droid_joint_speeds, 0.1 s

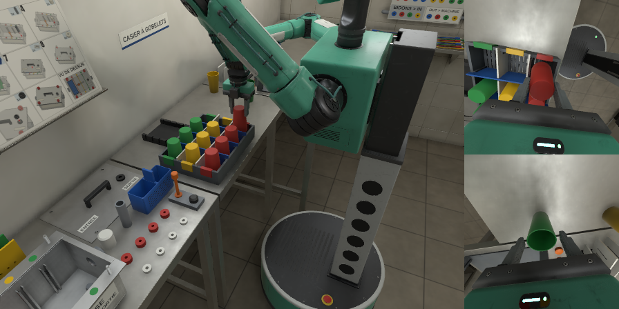R joints 85 52 -87 115 -100 101 -31, 523 -279 950, 0 -21 -98, 100 5 -1, 74. L joints 137 8 -134 124 -57 43 -5, 406 37 986, -1 0 -100, -100 -5 1, 48. Torso joints 619. Base. Camera -105 993 1618, 40 -68 -61, -88 -48 -4

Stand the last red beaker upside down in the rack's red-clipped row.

[-0.05, 0.02, -0.03, 0.00, -0.06, -0.05, -0.02, 0.33, -0.16, -0.18, -0.16, -0.01, -0.23, -0.25, 0.19, 0.65, 0.001, 0.000, 0.000, 0.00]
